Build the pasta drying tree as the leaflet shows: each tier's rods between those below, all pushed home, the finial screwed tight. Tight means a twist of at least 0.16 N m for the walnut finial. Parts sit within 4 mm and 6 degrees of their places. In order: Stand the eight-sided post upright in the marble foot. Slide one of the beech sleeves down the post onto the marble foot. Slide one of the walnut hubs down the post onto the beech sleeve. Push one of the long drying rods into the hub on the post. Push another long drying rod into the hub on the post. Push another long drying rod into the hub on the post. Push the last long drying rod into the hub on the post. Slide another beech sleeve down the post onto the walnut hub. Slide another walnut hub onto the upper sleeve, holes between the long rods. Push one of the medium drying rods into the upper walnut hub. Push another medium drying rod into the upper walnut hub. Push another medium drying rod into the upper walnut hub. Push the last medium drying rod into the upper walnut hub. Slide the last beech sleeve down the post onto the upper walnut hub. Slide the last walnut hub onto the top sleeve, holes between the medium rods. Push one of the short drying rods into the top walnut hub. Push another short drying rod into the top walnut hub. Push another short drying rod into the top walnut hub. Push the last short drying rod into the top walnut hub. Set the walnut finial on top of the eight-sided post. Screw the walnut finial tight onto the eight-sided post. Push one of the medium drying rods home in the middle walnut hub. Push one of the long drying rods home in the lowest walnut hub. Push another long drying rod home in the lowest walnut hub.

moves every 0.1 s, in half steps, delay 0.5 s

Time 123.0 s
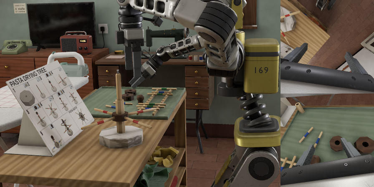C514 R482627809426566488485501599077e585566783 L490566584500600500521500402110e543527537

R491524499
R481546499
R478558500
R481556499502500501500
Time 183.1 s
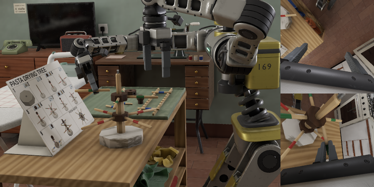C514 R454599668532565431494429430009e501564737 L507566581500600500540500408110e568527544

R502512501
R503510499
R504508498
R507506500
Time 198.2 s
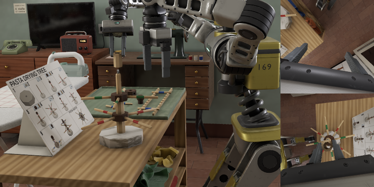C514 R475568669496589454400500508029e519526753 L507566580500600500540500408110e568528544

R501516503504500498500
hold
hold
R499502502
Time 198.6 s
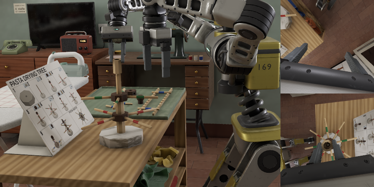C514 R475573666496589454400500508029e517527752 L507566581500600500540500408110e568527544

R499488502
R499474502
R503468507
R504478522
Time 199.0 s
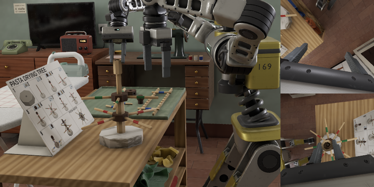C514 R475573666496588453400500509029e517527752 L507566581500600500540500408110e568527544

R503488538
R503496546
R504498544
R504500527
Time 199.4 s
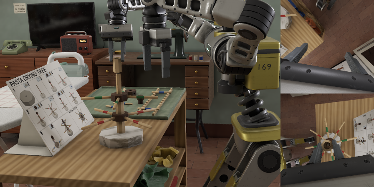C514 R475570666496589455400500508029e517526751 L507566581500600500540500408110e568528544

hold
hold
hold
R497500479500494500500
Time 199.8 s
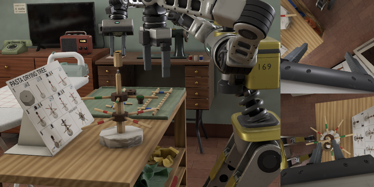C514 R475567673496589454400500508029e520526756 L507566581500600500540500408110e568527544

R496502456500490500500
R496508449500488500500
R496514456499490502500e481500468
R498522474e490502483
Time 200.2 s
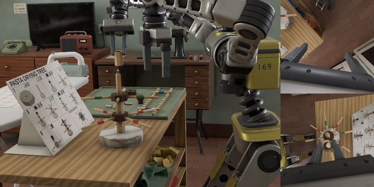C514 R476567677496589455400500508029e521527759 L507566581500600500540500408110e568527544

R498528492e495506497
R500528500
R500522500
R502514501
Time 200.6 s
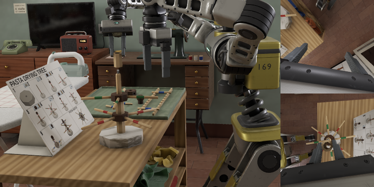C514 R475568669499589455400500502029e517527753 L507566580500600500540500408110e568527544

hold
hold
R499514502504498498500
hold
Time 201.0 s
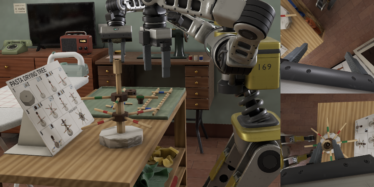C514 R475573666499589454400499500029e516528751 L507566581500600500540500408110e568528544

hold
R502502501
R502488501
R502474501
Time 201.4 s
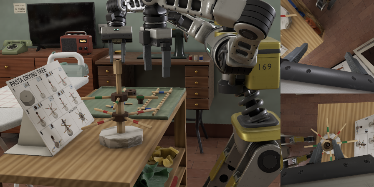C514 R475573666499588453400499500029e516528752 L507566581500600500540500408110e568528544

R501468506500502500500
R501478523500506500500
R502488540500510500500
R504496547500512500500
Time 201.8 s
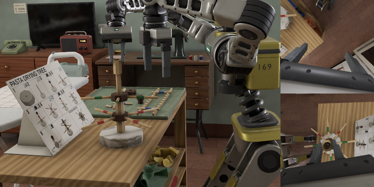C514 R475573666500589454400500500029e516528751 L507566581500600500540500408110e568528544

R504500544500510500500
R502500526500506500500
hold
R500500500
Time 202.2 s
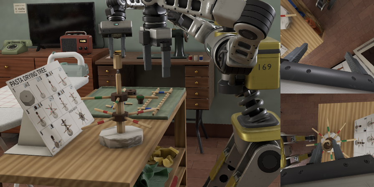C514 R475568668499589454400500501029e517527752 L507566581500600500540500408110e568528544

hold
R499500497
R497500479500506500500
R495502458500510500500e492482470
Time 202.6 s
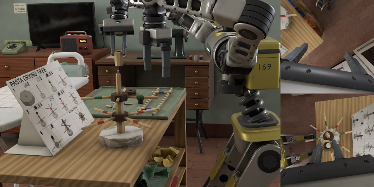C514 R476567677496589454400500508029e521527759 L507566581500600500540500408110e568528544

R495508451500512500500
R496514456500510500500
R498522474
R498528492
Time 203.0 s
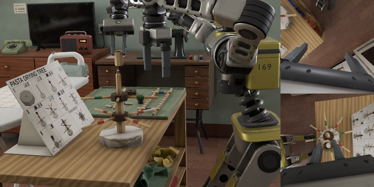C514 R476567676496589454400500509029e521527759 L507566581500600500540500408110e568528544

R500528500
R502522501
R502516501
hold
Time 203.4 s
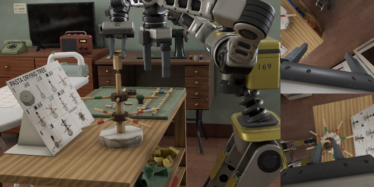C514 R475569667493589455401500516029e519524752 L507566581500600500540500408110e568527544

hold
hold
R501502503
R501488503
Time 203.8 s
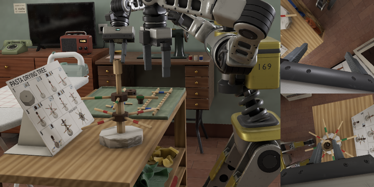C514 R475573666492588454401499517029e518526752 L507566581500600500540500408110e568527544

R499474502
R501468506
R503478521500496500500
R504488539500490500500
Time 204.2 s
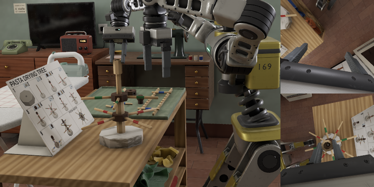C514 R475573666492588454401499517029e518526753 L507566581500600500540500408110e568527544

R503496548498488499500
R504500544500490500500e514508529
R504500527500494500500
hold
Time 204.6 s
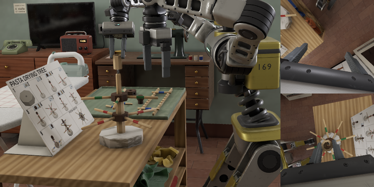C514 R475568668493589455401500515029e519525753 L507566581500600500540500408110e568527544

hold
R498502499
hold
hold
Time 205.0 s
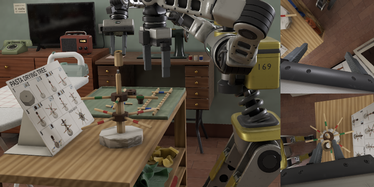C514 R476567677496589454400500509029e521527758 L507566581500600500540500408110e568527544

R499500477497500501500
R494502455494500501500
R495506448493500500500
R496512456493500500500
